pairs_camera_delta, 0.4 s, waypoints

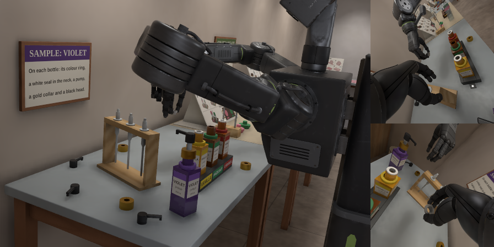R -37 -44 1204, -11 96 25, -63 13 -77, 21, tips 13 22 104, 20 56 105, 5 56 105, -8 35 49, -18 34 45. L -51 -33 1016, -9 97 24, -1 24 -97, 37, tips 12 -15 104, 20 -64 106, 6 -64 105, -9 -34 55, -18 -33 50. Base. Camera 1249, 9 -97 -24

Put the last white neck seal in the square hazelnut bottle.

R: position x=+105 y=+1 z=-25 rotation rx=+0.8 ry=-11.7 rz=-3.9 grip=-15 thumb thumb_x=+0 thumb_y=+5 thumb_z=-1 index index_x=+0 index_y=-3 index_z=-1 middle middle_x=+0 middle_y=-3 middle_z=-1 ring ring_x=+0 ring_y=+0 ring_z=+0 little little_x=+0 little_y=+0 little_z=+0 | L: position x=+0 y=+0 z=+0 grip=-1 thumb thumb_x=+0 thumb_y=+0 thumb_z=+0 index index_x=+0 index_y=+0 index_z=+0 ring ring_x=+0 ring_y=+0 ring_z=+0 little little_x=+0 little_y=+0 little_z=+0 | base forward=+0 left=+0 turn_left=+0.0
